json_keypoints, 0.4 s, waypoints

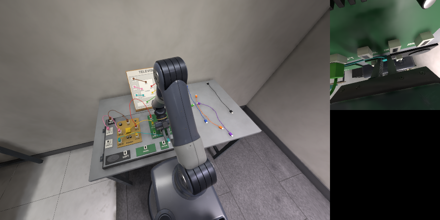R 307 38 60, -72 -8 -68, 12 -99 0, 15. Base. Head -15 51. Camera 15 134 722, 61 -16 -78, -26 -97 0
{"arm": {"points": [393.6, 47.6, 142.1, 304.8, 54.9, 59.9, 308.8, 20.4, 59.9]}, "base": [0.0, 0.0, 0.000], "head": [-0.262, 0.889]}

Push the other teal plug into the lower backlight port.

{"arm": {"points": [371.8, 89.3, 302.5, 307.9, 77.0, 201.1, 314.9, 57.9, 201.1]}, "base": [0.0, -0.1, 0.000], "head": [-0.261, 0.888]}
